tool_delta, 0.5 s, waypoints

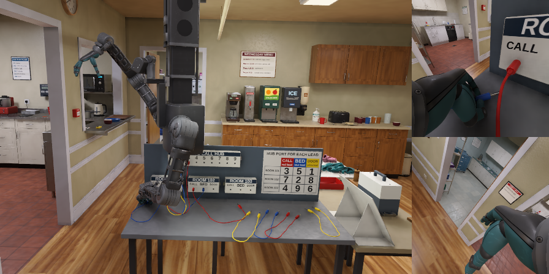R -669 2 1760, 0 100 0, -94 0 -35, 96, tips 15 -12 123, 21 106 124, 4 106 125, -13 107 122. L -352 814 1847, 29 87 40, 81 0 -58, 2, tips 18 -35 105, 18 -60 106, 7 -44 66, -10 -41 58. Base. Camera 812, 0 19 98, 100 -3 0

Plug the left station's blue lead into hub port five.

L493499482500500500498t501486494i503513493m500499496r500498497 B500500500
